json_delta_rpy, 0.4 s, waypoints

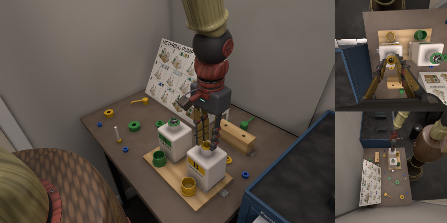R 481 115 173, 0 0 -100, -16 99 0, 29. Base. Camera 193 -232 610, 36 72 -59, 87 -49 -8

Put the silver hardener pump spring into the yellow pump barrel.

{"arm": {"position": {"x": 4.6, "y": 3.2, "z": 5.1}, "rotation": {"roll": 0.1, "pitch": 0.0, "yaw": 0.0}, "grip": 0.26}, "base": {"forward": 0.1, "left": 0.0, "turn_left": 0.0}}
